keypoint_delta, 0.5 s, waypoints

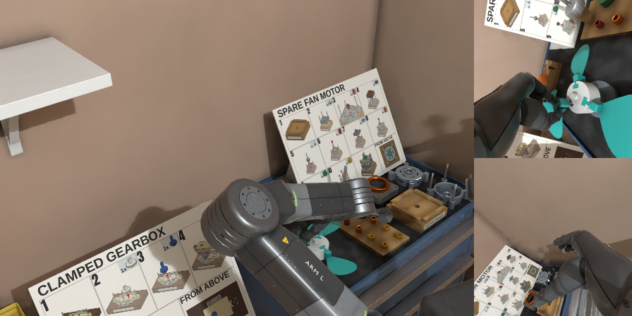R 602 510 972, -62 43 66, 73 1 68, 96, tips 15 -12 123, 21 106 124, 4 106 125, -13 107 122, -28 104 102. L 120 789 922, -45 89 -2, 12 4 -99, 1, tips 16 -35 124, 16 -58 126, 6 -45 63, -10 -43 56, -22 -41 51. Base. Camera 886, -2 53 85, 100 3 0

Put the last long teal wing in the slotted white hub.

R500500500500500500500500500 L501509499499501506501501497t501488496i502513495m500500500r500500500l500500500 B500500500
